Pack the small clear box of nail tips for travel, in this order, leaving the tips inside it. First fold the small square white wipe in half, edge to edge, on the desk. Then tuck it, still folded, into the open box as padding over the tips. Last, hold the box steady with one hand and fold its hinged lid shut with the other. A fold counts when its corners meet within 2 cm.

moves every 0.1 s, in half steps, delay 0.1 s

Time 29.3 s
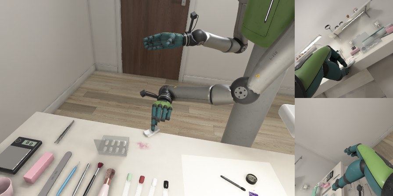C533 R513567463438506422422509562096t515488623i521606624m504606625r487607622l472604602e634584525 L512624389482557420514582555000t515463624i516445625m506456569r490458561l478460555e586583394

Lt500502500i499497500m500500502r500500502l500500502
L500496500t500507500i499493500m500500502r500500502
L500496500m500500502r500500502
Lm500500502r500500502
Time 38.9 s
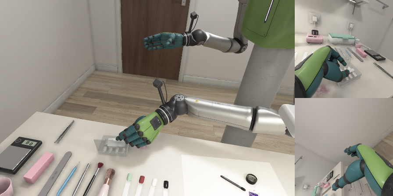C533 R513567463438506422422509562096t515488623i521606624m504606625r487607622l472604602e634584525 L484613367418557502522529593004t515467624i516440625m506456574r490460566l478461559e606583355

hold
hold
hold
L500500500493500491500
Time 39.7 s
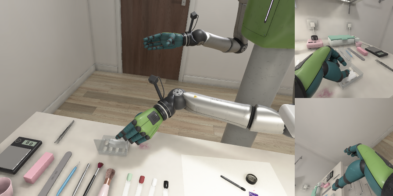C533 R513567463438506422422509562096t515488623i521606624m504606625r487607622l472604602e634584525 L484612367427568497529535589004t515467624i516440625m506456574r490460566l478461559e603582354

L497500501478504474500
L497500501478504474500
L496500500479504472500e472490495
L496500500479504472500e469488496
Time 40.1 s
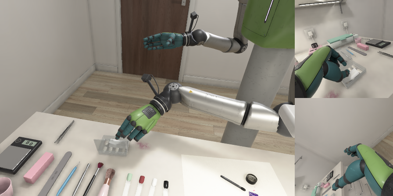C533 R513567463438506422422509562096t515488623i521606624m504606625r487607622l472604602e634584525 L484612366442580487540542581004t515467624i516440625m506456574r490460566l478461559e599581353

L496500500479504472500
L497500501481504473500
L497500503481504473500
L496502500480504475500
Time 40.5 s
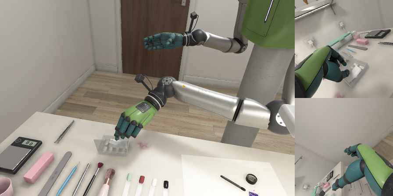C533 R513567463438506422422509562096t515488623i521606624m504606625r487607622l472604602e634584525 L484613366459588476552544573004t515467624i516440625m506456574r490460566l478461559e592579353

L496506498481504477500
L498510495489504485500
L500516494
L499518491
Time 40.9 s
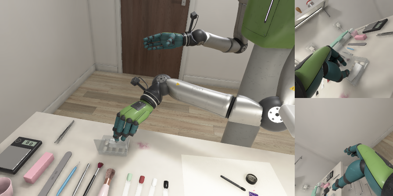C533 R513567463438506422422509562096t515488623i521606624m504606625r487607622l472604602e634584525 L484614365471590468560544567004t515467624i516440625m506456574r490460566l478461559e588577355

L497516490
L496508490
L493500491
L496488494
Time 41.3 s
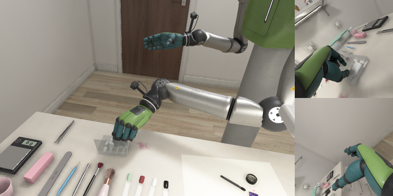C533 R513567463438506422422509562096t515488623i521606624m504606625r487607622l472604602e634584525 L483617363470590468560544567004t515467624i516440625m506456574r490460566l478461559e588577354

L503476499
L506470502
L505472504e497494490
L504484502
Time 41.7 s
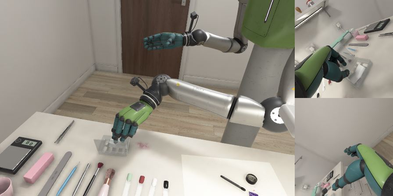C533 R513567463438506422422509562096t515488623i521606624m504606625r487607622l472604602e634584525 L484612363470590468560544567004t515467624i516440625m506456574r490460566l478461559e588577353

L502496501
hold
hold
L506500500495510502500t500502500i499497500
L514498502491524507500t500504500i499495500
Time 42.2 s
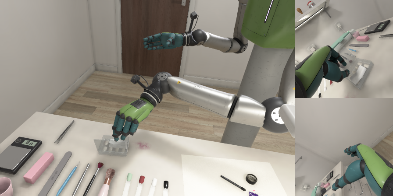C533 R513567463438506422422509562096t515488623i521606624m504606625r487607622l472604602e634584525 L484611363470590468560544567004t515467624i516440625m506456574r490460566l478461559e588576352

L521498502490530509500
L522500505488534508500t500503500
L520500504488536508500t500504500i500496500
L521500502490534509500
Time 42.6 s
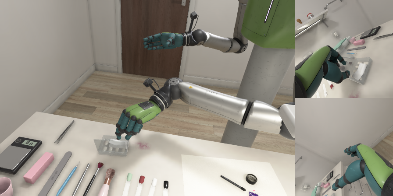C533 R513567463438506422422509562096t515488623i521606624m504606625r487607622l472604602e634584525 L487610364459585468570552550010t515471624i515436625m506456574r490460566l478461559e595575343

L521500502490534509500t500505500i500495500
L521500502488534508500e528468447
L521500502488534508500t501505500i500495500
L521500502488534508500
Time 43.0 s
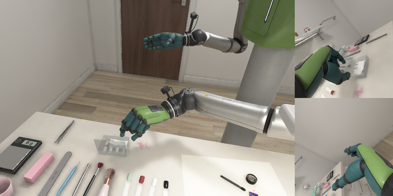C533 R513567463438506422422509562096t515488623i521606624m504606625r487607622l472604602e634584525 L491610365446580473576560526017t515476624i515431625m506456574r490460566l478461559e603569332

L521500502490536509500t500505500i500495500
L520500499490536509500t500503500
L519500501488534508500t500504500i500496500
L517502500484532507500
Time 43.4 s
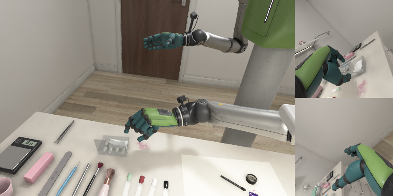C533 R513567463438506422422509562096t515488623i521606624m504606625r487607622l472604602e634584525 L495609366435574482575566500025t515481624i515425625m506456574r490460566l478461559e609562324

L511502500481530505500t500505500i500496500
L507502499479530504500t500503500
L503502497476528505500t500504500i500496500
L501504498474526505500e492476484
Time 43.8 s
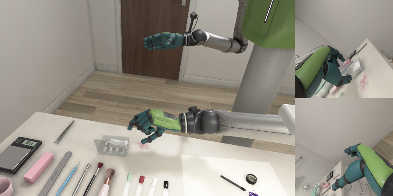C533 R513567463438506422422509562096t515488623i521606624m504606625r487607622l472604602e634584525 L498609366430570487571567477030t515484624i515422625m506456574r490460566l478461559e611557319

L500504500473524502500t500504500i500496500
L501504498473524502500t500502500i500498500
L501504498472526504500t500504500i500496500
L499504497472526504500t500502500i500498500
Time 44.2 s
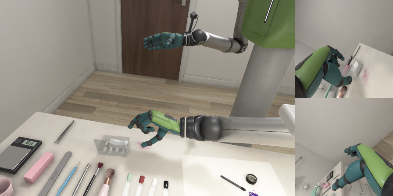C533 R513567463438506422422509562096t515488623i521606624m504606625r487607622l472604602e634584525 L498610366425566488562562452036t515488624i515418625m506456574r490460566l478461559e610552315

L501504498473524502500t500505500i500496500
L501504498473524502500t500502500i500499500
L501506498472526504500t500505500i500496500
L499504497472526504500t500501500i500499500
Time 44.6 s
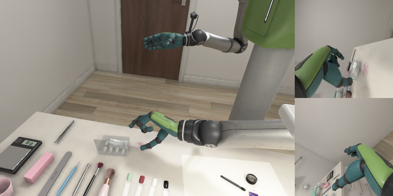C533 R513567463438506422422509562096t515488623i521606624m504606625r487607622l472604602e634584525 L498611366422561489549551429041t515492624i515414625m506456574r490460566l478461559e607548313

L501504498472524504500t500505500i500495500
L501502498473524502500t500501500i500498500
L501502498473524502500t500505500i500495500
L499504497471524501500t500501500i500499500
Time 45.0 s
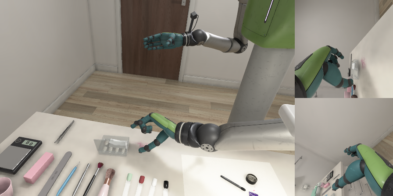C533 R513567463438506422422509562096t515488623i521606624m504606625r487607622l472604602e634584525 L498612365418557493531533411048t515496624i515410625m506456574r490460566l478461559e603543311

L501504498473526502500t500505500i500495500
L499504497472526504500t500502500i500499500
L500504496472524504500t500505500i500495500
L501504498473524502500t500502500i500499500
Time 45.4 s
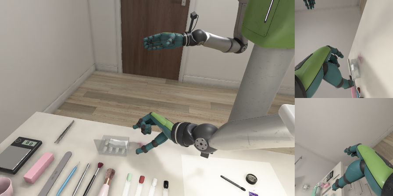C533 R513567463438506422422509562096t515488623i521606624m504606625r487607622l472604602e634584525 L498612365415553497512513402053t515500624i515406625m506456574r490460566l478461559e597536309

L500502500473524502500t500504500i500496500
L500502500478520502500t500503500i500497500
L500502500487512501500e478476500
hold
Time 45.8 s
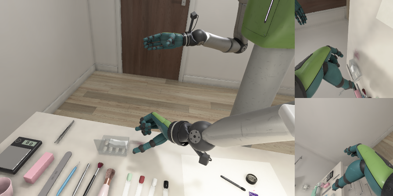C533 R513567463438506422422509562096t515488623i521606624m504606625r487607622l472604602e634584525 L498613365414551501497496400058t515503624i515403625m506456574r490460566l478461559e591529308

hold
L500500500
L498502499
L493510501
L487518501501500498500i500501500e476504512
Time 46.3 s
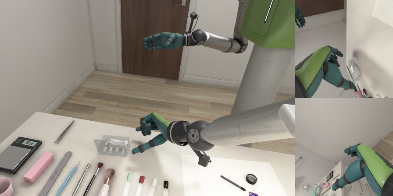C533 R513567463438506422422509562096t515488623i521606624m504606625r487607622l472604602e634584525 L498613365414551502493492401061t515505624i515401625m506456574r490460566l478461559e590528308

L480524501
L475526498502500501500t500499500
L477524499
L480520501t500498500i500501500
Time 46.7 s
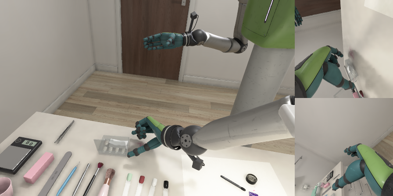C533 R513567463438506422422509562096t515488623i521606624m504606625r487607622l472604602e634584525 L494617365414552502493493400061t515505624i515402625m506456574r490460566l478461559e584530311

L482514501t500499500
L485512500
L489508500
hold
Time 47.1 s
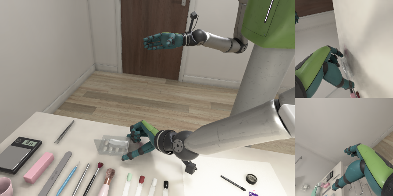C533 R513567463438506422422509562096t515488623i521606624m504606625r487607622l472604602e634584525 L490621365414551502493493400058t515503624i515403625m506456574r490460566l478461559e580532314

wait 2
Lt500498500i500503500
Lt500492501i500508501m500500499r500500499
Lt500498500i500503500m499500500r500500501
Lt500496500i500504500m499500500
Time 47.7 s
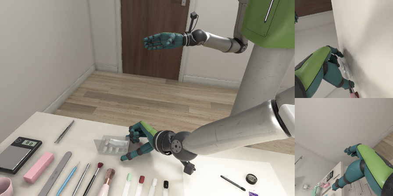C533 R513567463438506422422509562096t515488623i521606624m504606625r487607622l472604602e634584525 L489622365414551502493493400054t515501625i515407625m506456574r490460566l478461559e580532315

Lt500496500i500505500m500500501r500500501
Lt501483500i501517500m501500497r500500498l501500498
Lt500500499i500501500m501500500r500500499l501500500
Lt500497500i500504500m500500499r500500499l501500500
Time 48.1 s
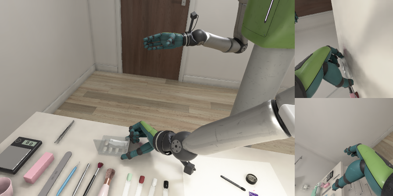C533 R513567463438506422422509562096t515488623i521606624m504606625r487607622l472604602e634584525 L489622365414551502493493400046t515495625i515412626m506456574r490460566l478461559e580532315

Li500504500m500500497r500500497l500499498
Lt499494501i500506500l500500497
Lt500486500i501514500m500500497
Lt501477499i502523498m500500497r500500497l500500498
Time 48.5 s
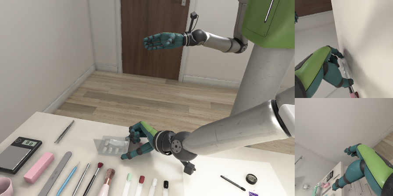C533 R513567463438506422422509562096t515488623i521606624m504606625r487607622l472604602e634584525 L489622365414551502493493400046t515495625i515413625m506456570r490460563l479460557e580532315

Lt501474498i502526497m500500497l501499498
Lt502474498i502526497m500500497r500500497l501499498
Lt502473497i502527496m500500497r500500497l500499498
Lm500500497r500499497l500500498
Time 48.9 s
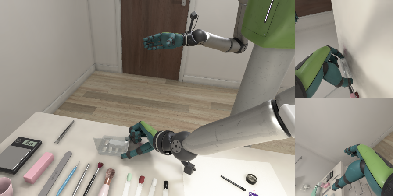C533 R513567463438506422422509562096t515488623i521606624m504606625r487607622l472604602e634584525 L489622365414551502493493400043t515493625i515414626m506456567r490460560l479460554e580532315

Ll500500498
Lm500499498l500499498
Lr499499499
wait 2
Rt505503501i500503499 Lr500498499
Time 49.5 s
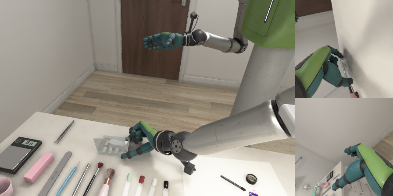C533 R513567463438506422422509562096t515488623i521606624m504606625r487607622l472604602e634584525 L489622365414551502493493400043t515493625i515414625m506455563r490459557l478459551e580532315

Rt534524502i501513494m500508499r500503499
Rt557554489i503522488m500522494r499512496l498504497
Rt553580469i505532477m500535486r497525488l494507495
Rt516588453i504526479m500532484r496528484l491513489
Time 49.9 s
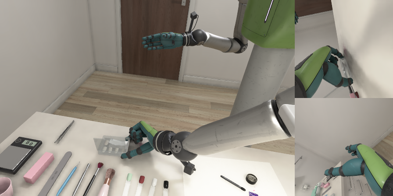C533 R513567463438506422422509562085t562522620i523621617m504621622r487615619l471605602e634584525 L489622365414551502493493400043t515493625i515414625m506455563r490457556l478458551e580532315

Rt485567461i503514487m501521486r497520486l490516486
Ri501504495m501512489r498510491l494511489
Rt489511493i499497503m500505495r499504496
Rt496495506i493477518m499481513r500493506l499501499
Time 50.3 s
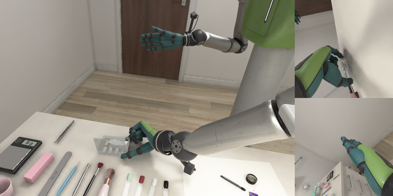C533 R513567463438506422422509562029t560601576i526641600m505650605r483640603l462618591e634584525 L489622365414551502493493400043t515493625i515414625m506455563r490457556l478458551e580532315

Rt494479512i490444528m499432520r502455519l501480511
Rt484466512i493420521m501401489r505413500l509440508
Rt472457502i498431507m502418459r506414462l515424481
Rt470461493i501459497m502460456r505448446l513444459
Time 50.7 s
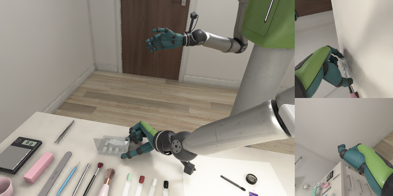C533 R513567463438506422422509562000t547577588i516575629m504564613r486571616l467576604e634584525 L489622365414551502493493400043t515493625i515414625m506455563r490457556l478458551e580532315

Rt479474494r502485462l509479462
Rt490491496m501498493l503498482
Rt497498498i500498499m501500495r500500496l501501494
R496502488506496502500t498498499i500498499 L505500504
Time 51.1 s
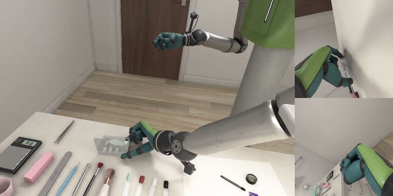C533 R513567463438506422422509562000t523546582i517549625m506543578r490540567l477538561e634584525 L489622365414551502493493400043t515493625i515414625m506455563r490457556l478458551e580532315

R488506467517488507500t498498499m500500497 L511500509
R482510449524484510500t499499499i500498500 L520500515498502499500
R480512442528482511500i500498500 L525500519
R479512440528480511500t500500499i500499500 L529500520500500500500
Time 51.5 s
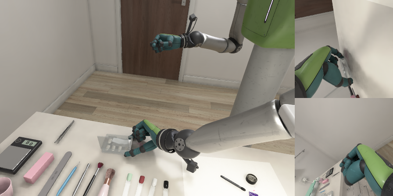C533 R511569455444513418417497556000t521544581i517547624m506543574r490540566l478539560e627585526 L492622367414552503493493401043t515493625i515414625m506455563r490457556l478458551e581533314

R478512442529478509500i500501500e419492530 L530500523
R478512442530480510500e415488528 L530500523
R479512440530480512500 L530500523
R480512438530480512500 L529500520
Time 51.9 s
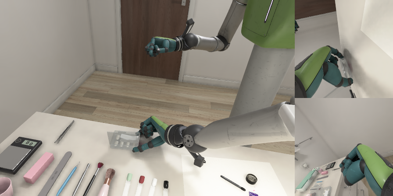C533 R507571444454525415411482542000t521544580i518546624m506543574r490540566l478539560e611584530 L498622371414552502493493400043t515493625i515414625m506455563r490457556l478458551e586535312

R481512440529480509500i500502501 L524500516
R481510440529480509500 L515500510
R479510440530480512500
R480512438530480512500e408466499
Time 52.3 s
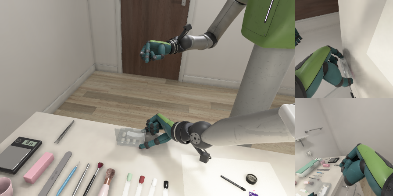C533 R503575428465542416409465520000t521544580i518547624m506543574r490540566l478539560e593581531 L503622375414552502493493400043t515493625i515414625m506455563r490457556l478458551e591537311

R480512438529480509500e407462495
R479510440529478509500
R480510438530478510500
R482510439530480512500
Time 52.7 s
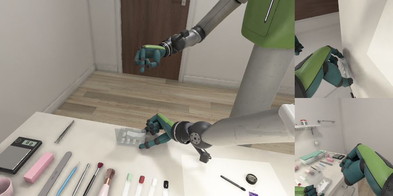C533 R499578415474557422410456497000t521544580i518548625m506543574r490540566l478539560e574573529 L503622375414551502493493400043t515493625i515414625m506455563r490457556l478458551e591537311

R481510436528480511500
R481512436529480509500
R482512437529480509500e422440458
R482512437528480511500e426436453
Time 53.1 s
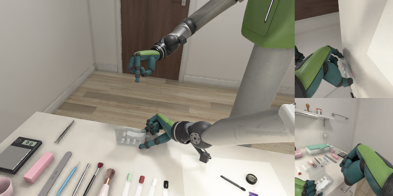C533 R495581403479569431416451477000t521544580i518548625m506543574r490540566l478539560e557563521 L503622375414552502493493401043t515493625i515414625m506455563r490457556l478458551e591537311

R482512439530480512500
R482512437530480512500
R483512435528480511500
R481516430529480509500
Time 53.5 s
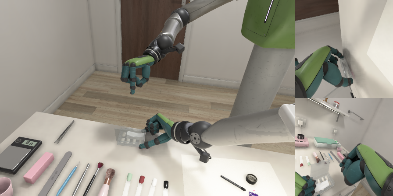C533 R491585388482582446427452452000t521544580i518548625m506543574r490540566l478539560e543550509 L503622375414552502493493401043t515493625i515414625m506455563r490457556l478458551e591537312

R481520423529482509500
R483524420524484510500
R487530421517488507500e504480394
R489532426509494504500e525510402
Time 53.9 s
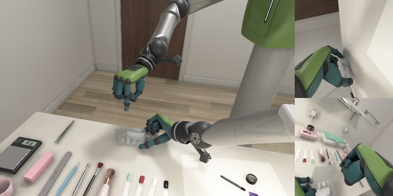C533 R487590372482590460437458434000t521544580i518548625m506543574r490540566l478539560e536536489 L503622375414552502493493400043t515493625i515414625m506455563r490457556l478458551e591537311

R494536431e537526409
R495532442e537524420
R498526456e533514436
R498518473e524508456
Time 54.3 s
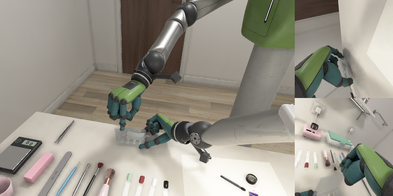C533 R485597359482591462439459432000t521544580i518548625m506543574r490540566l478539560e542538469 L503622375414552502493493400043t515493625i515414625m506455563r490457556l478458551e591537312

R498508488
hold
hold
R501514507
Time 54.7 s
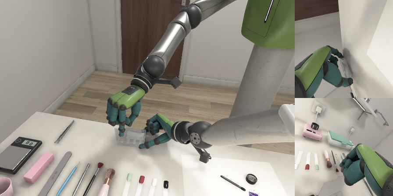C533 R485599356482591462439459432000t521544580i518548625m506543574r490540566l478539560e545539463 L503622375414552503493493401043t515493625i515414625m506455563r490457556l478458551e591537311

R502528512
R502536516
R501534520
R502522527
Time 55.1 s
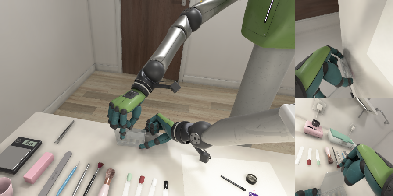C533 R486605359482591462439459432000t521544580i518548625m506543574r490540566l478539560e546542464 L503622375414551503493493400043t515493625i515414625m506455563r490457556l478458551e591537311

R502504533
R504496538
R504494538
R504498538
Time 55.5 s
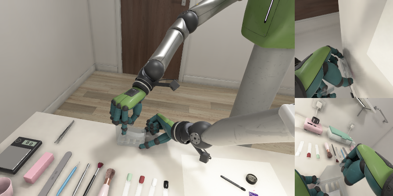C533 R486606366482591462439459432000t521544580i518548625m506543574r490540566l478539560e545546472 L503622375414551503493493401043t515493625i515414625m506455563r490457556l478458551e591537311

R503504536500500500500
R503508536
R504510534
R501514529
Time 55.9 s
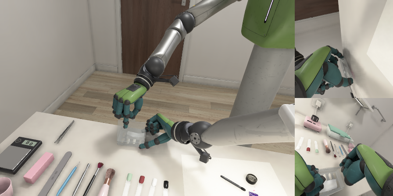C533 R487606374481591462439459432000t521544580i518549625m506543574r490540566l478539560e544549482 L503622375414551503493493401043t515493625i515414625m506455563r490457556l478458551e591537311

R501516524
R503516520i499499500
R502516516
R502514512
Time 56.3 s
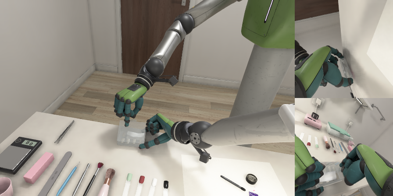C533 R487610379482591462439459432000t521544580i517548624m506543574r490540566l478539560e545552488 L503622375414552503493493401043t515493625i515414625m506455563r490457556l478458551e590537311

R501512509
R501510507
R500510506
R500510504
